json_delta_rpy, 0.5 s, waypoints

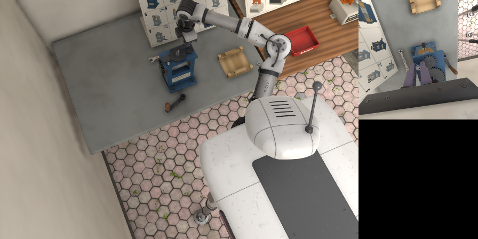R 755 4 226, -1 -1 -100, -100 1 1, 12. Base. Camera -6 351 1587, 31 -12 -94, -39 -92 -1

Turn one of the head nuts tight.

{"arm": {"position": {"x": 0.6, "y": 1.2, "z": 0.3}, "rotation": {"roll": -0.3, "pitch": -0.3, "yaw": -63.0}, "grip": 0.00}, "base": {"forward": -0.3, "left": 0.1, "turn_left": 0.0}}
